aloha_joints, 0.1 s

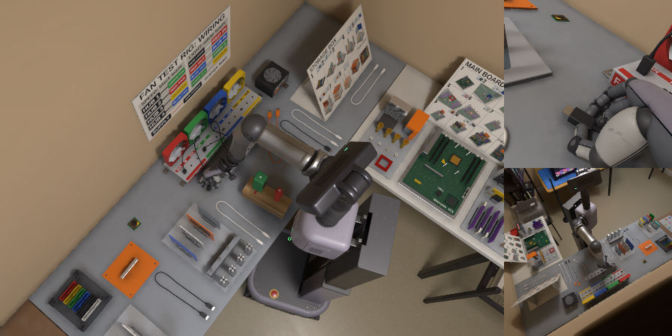R joints 102 14 -2 95 -66 45 56, 478 -117 799, -10 55 -83, 98 18 0, 3, tips 16 29 90, 15 53 92, 5 37 58, -8 34 52. Torso joints 826. Base. Camera 221 376 2443, 7 -36 -93, -95 -30 5
[1.777, 0.252, -0.034, 1.658, -1.159, 0.782, 0.972, 0.04, 0.016, 0.029, 0.090, 0.015, 0.053, 0.092, 0.005, 0.037, 0.058, -0.008, 0.034, 0.052, 0.826, 0.000, 0.000, 0.000]

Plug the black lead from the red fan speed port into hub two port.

[1.775, 0.252, -0.033, 1.655, -1.160, 0.782, 0.973, 0.00, 0.020, 0.058, 0.064, 0.023, 0.022, 0.063, 0.005, 0.037, 0.055, -0.008, 0.034, 0.051, 0.826, 0.000, 0.000, 0.000]
